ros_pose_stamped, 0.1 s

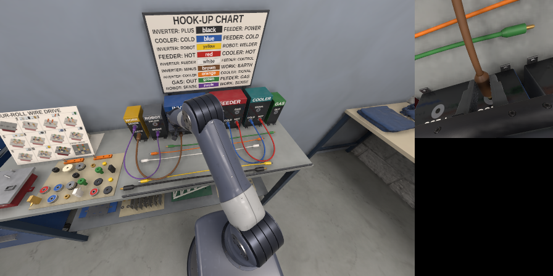R 658 226 74, 37 1 -93, -3 100 0, 23. Base. Head -8 48. Camera 20 143 718, 66 -9 -74, -14 -99 0
pose: {position: {x: 0.6578, y: 0.2260, z: 0.0743}, orientation: {x: -0.015, y: 0.982, z: 0.004, w: 0.189}}
gripper: {position: 0.0227}
base: {forward: 0.0000, left: 0.0000, turn_left: 0.000}
head: {pan: -0.140, tilt: 0.837}

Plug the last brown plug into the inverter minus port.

pose: {position: {x: 0.6698, y: 0.2269, z: 0.0742}, orientation: {x: -0.015, y: 0.982, z: 0.005, w: 0.189}}
gripper: {position: 0.0000}
base: {forward: 0.0001, left: 0.0000, turn_left: 0.000}
